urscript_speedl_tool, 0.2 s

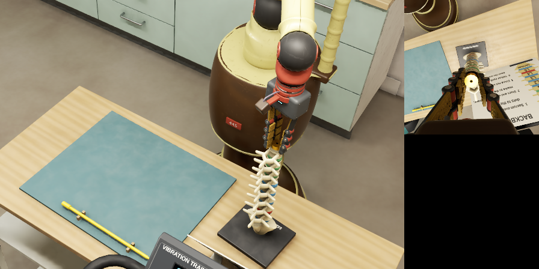R 236 1040 997, 0 100 1, 67 1 -74, 24. Base. Camera 1417, 4 72 70, 100 -5 0

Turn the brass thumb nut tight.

speedl(in_tool([-0.001, 0.002, 0.000, -0.01, 0.00, 1.97]), a=5)
rq_move(228)
set_base([0.000, 0.000, 0.00])
